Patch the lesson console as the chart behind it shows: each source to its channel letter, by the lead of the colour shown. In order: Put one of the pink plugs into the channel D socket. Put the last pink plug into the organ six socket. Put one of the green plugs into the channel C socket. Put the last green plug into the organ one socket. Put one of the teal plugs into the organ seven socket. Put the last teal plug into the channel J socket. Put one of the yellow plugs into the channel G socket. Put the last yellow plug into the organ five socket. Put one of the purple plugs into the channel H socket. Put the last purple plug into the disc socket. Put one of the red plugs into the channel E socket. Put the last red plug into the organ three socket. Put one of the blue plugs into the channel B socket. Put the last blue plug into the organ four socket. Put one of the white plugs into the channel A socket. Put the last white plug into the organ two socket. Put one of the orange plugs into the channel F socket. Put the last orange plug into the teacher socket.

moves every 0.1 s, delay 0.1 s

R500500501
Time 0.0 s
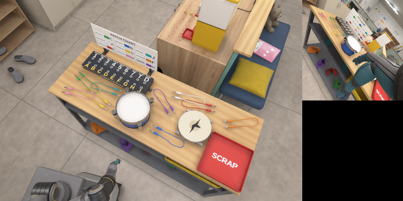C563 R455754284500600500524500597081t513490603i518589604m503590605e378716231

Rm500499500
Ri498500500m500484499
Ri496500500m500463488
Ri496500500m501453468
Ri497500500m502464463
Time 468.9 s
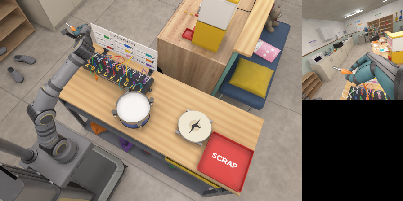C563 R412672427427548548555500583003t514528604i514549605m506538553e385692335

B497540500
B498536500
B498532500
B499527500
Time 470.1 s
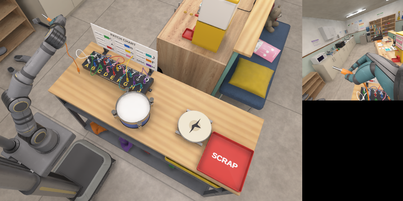C563 R385672440427548548555500583003t514528604i514549605m506538553e358692348

hold
hold
hold
hold
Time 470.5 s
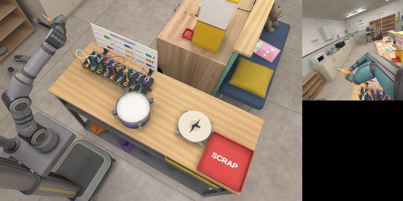C563 R385672440427548548555500583003t514528604i514549605m506538553e358692348

hold
R504508493499498499500
R508516486498496497500
R512525478497493496500
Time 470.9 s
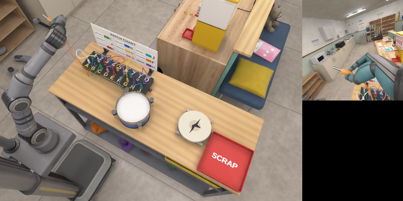C563 R385672440427548548555500584003t514528604i514549605m506538553e358692348

R515531472497492494500
R517538467497490493500t501514495i502487495
R519543463496488492500t501516494i502485494
R520546460496487492500t502519493i503482493
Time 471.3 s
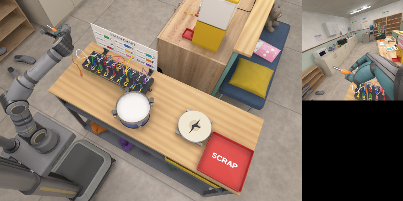C563 R389682432426554540548500588003t514528604i514549605m506538553e357691344

R521547460496487491500t502521492i504480491
R520548463496488490500t502523490i504477489
R519548468495489488500t503525488i505475487
R519547476495490485500
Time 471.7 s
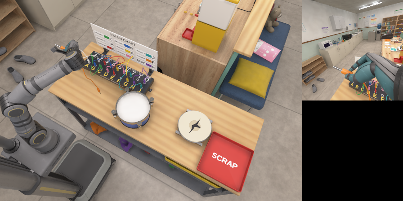C563 R396697419427563528535499594002t514529604i513549605m506538552e358691342

R519546484494492483500
R521543495494494481500
R524539505493497479500
R530534516493499477500
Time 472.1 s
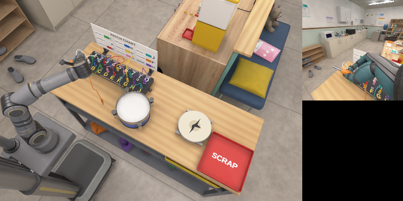C563 R402713412437576517526500597001t514529604i514549606m506538552e359691342

R534530523493502476500
R539526529493504475500
R542523533493505475500
R543522535493505475500
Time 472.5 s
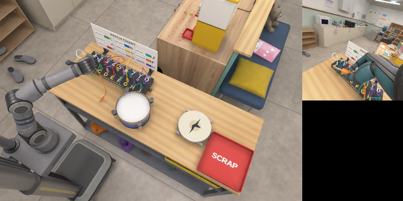C563 R413724418459590511527501596001t514529604i514549606m506538552e362693347

R543523535493506476500
R540526534493506476500
R535530532492506476500
R530534531492506475500
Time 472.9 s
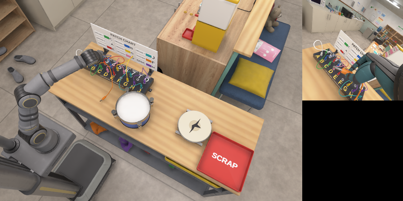C563 R428732428485599504532501595001t514529604i514549606m506538552e366697356

R526537529491506475500
R522541528491506475500
R519544526490506476500
R516545525490505476500
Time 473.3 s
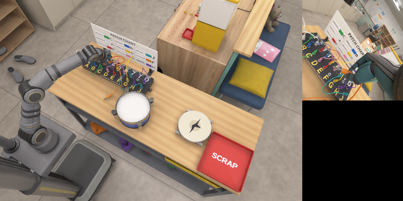C563 R438744438511599494538501592001t514529604i514549606m506538552e366700364

R513544522490505476500
R511542520490505476500t502524489e479522536
R508540517489506477500
R505537514489506477500
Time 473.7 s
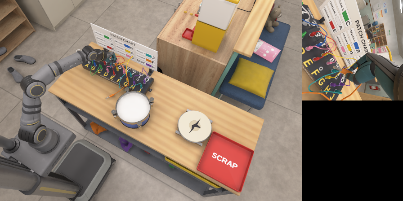C563 R443758444536592482544501590001t514529604i514549606m506538552e362706373

R503534511488506477500
R501531508488506477500
R500530506488505478500
R499530505489505479500
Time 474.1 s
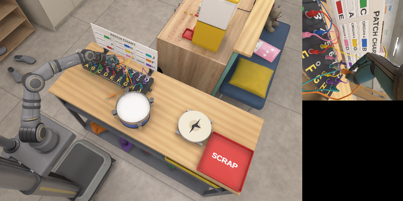C563 R445770448555577467550501587001t514529604i514549606m506538552e353716386

R499531504490504482500t501521491i504477489
R499530503491504485500t500513495i502484493
R500529502493503488500t500510497i502488495
R500526501495502492500
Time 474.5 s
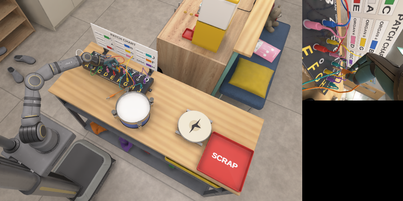C563 R445779449568559456554500584002t514529604i513549606m506538552e345731394

R500523501497501495500
R501515500i502489496
hold
hold
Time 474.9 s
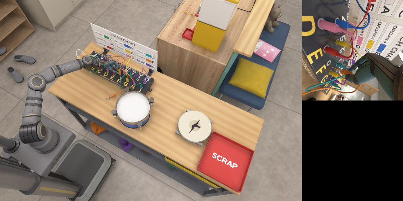C563 R445787450571552452556500583003t513527604i514548605m506538552e344741397

R501501499
hold
hold
hold
R501503501
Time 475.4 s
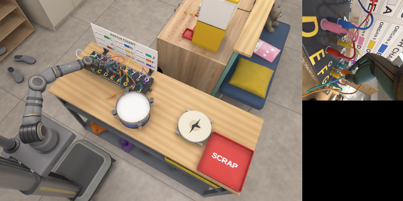C563 R445788450571552452556500583003t513527604i514548605m506538552e344741397

R501506503
R501508503
R501509502
R501508501
